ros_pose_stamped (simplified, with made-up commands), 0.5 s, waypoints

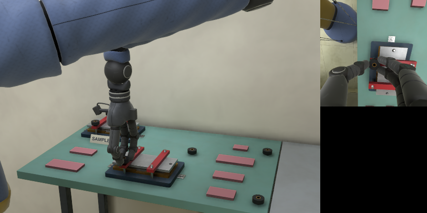R 557 7 874, 0 0 -100, 88 47 0, 20, tips 0 -22 176, 15 20 178, -15 20 177. Base. Camera -56 -875 1376, 62 72 -31, 75 -66 -2
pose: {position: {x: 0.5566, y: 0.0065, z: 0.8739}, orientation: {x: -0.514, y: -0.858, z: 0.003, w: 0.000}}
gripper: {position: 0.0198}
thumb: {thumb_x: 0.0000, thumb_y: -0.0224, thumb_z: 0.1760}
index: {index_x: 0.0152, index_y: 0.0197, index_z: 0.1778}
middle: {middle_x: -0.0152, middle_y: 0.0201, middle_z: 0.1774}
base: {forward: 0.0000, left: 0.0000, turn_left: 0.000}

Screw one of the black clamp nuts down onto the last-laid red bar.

pose: {position: {x: 0.5556, y: 0.0067, z: 0.8737}, orientation: {x: -0.374, y: -0.928, z: 0.002, w: 0.001}}
gripper: {position: 0.0265}
thumb: {thumb_x: 0.0000, thumb_y: -0.0266, thumb_z: 0.1763}
index: {index_x: 0.0152, index_y: 0.0234, index_z: 0.1784}
middle: {middle_x: -0.0152, middle_y: 0.0235, middle_z: 0.1778}
